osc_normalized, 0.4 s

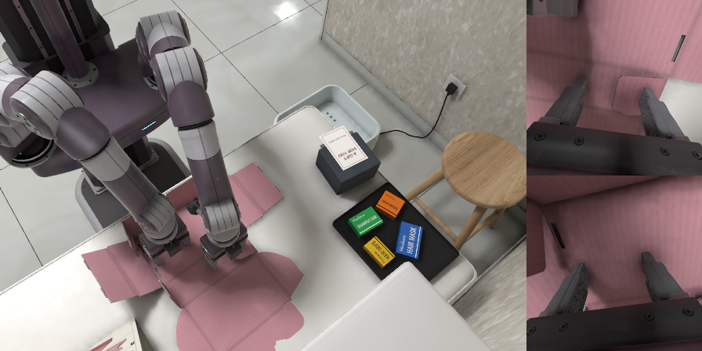R 432 -50 712, 0 0 -100, -2 100 0, 70. L 518 50 721, -1 0 -100, -3 100 0, 70. Base. Camera 843 -113 1754, -37 30 -88, 60 80 2

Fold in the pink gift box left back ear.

[0.002, -0.001, -0.002, 0.000, 0.000, 0.000, -0.49, -0.048, 0.203, 0.351, 0.000, 0.000, 0.000, -0.49, 0.000, 0.000, 0.000]
